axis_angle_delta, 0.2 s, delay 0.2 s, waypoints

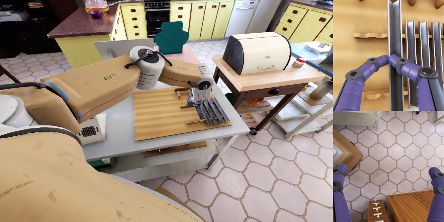R 247 -378 433, 42 11 -90, 64 -74 21, 126, tips 0 -74 146, 0 74 147. L 589 199 83, 48 20 -86, 69 -69 22, 0, tips 0 8 144, 0 -5 145. Base. Head 34 49. Camera 82 41 611, 54 37 -75, 56 -83 0

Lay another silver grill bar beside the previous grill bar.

right position: 0.0 0.0 0.0; rotation: -0.89 -0.43 -0.14 0.1
left position: -0.8 5.0 1.8; rotation: -0.32 0.59 -0.74 0.2; thumb: 0.0 -2.4 -1.5; index: 0.0 3.3 -2.4
base: 0.0 0.0 0.0
